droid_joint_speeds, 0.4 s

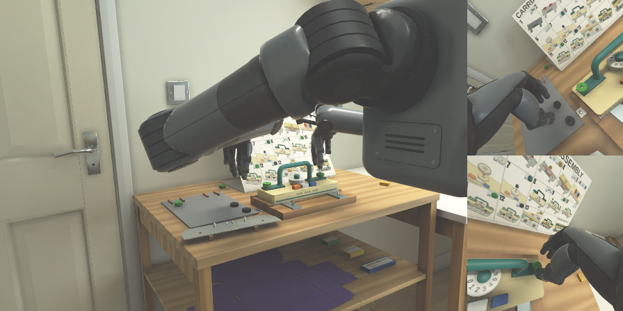R joints 36 42 -38 100 19 -92 76, 639 -239 109, 0 0 -100, 83 -56 0, 31, tips 17 23 124, 26 70 125, 6 71 125, -13 40 66. L joints 53 42 -59 102 35 -73 61, 635 55 120, 1 0 -100, -99 14 -1, 31, tips 17 -23 123, 26 -71 125, 6 -71 125, -13 -40 66. Torso joints 677. Base. Camera -252 546 356, 87 -46 -18, -47 -88 -4

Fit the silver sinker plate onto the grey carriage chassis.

[0.04, -0.04, -0.03, -0.04, 0.00, 0.01, -0.02, 0.67, 0.000, 0.000, 0.000, 0.000, 0.000, 0.000, 0.000, 0.000, 0.000, 0.000, 0.000, 0.000, -0.03, 0.05, 0.02, 0.03, -0.01, -0.01, 0.02, 0.67, 0.000, 0.000, 0.000, 0.000, 0.000, 0.000, 0.000, 0.000, 0.000, 0.000, 0.000, 0.000, 0.000, 0.000, 0.000, -0.080]
